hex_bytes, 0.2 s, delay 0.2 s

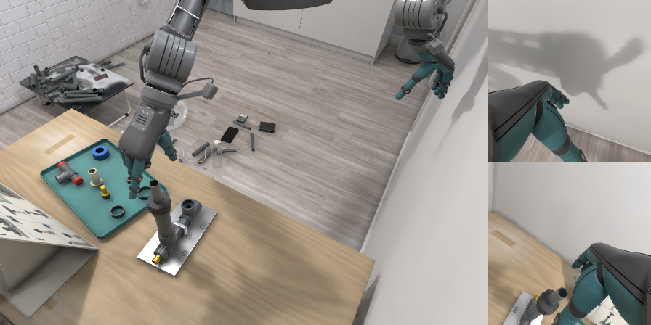R -153 490 443, 0 100 1, -51 0 -86, 71, tips 15 -12 123, 16 104 124, 6 43 76, -10 40 66. L 449 450 695, -6 100 1, -97 -6 -23, 96, tips 15 12 123, 21 -106 124, 4 -106 125, -13 -107 122. Base. Camera 766, 3 71 70, 100 -5 0

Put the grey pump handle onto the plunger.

7597FB78F7C07F675670B7FF89D80B7F4755813800800800800800800800800800800800800000800800800800800800800800800800800800800800800
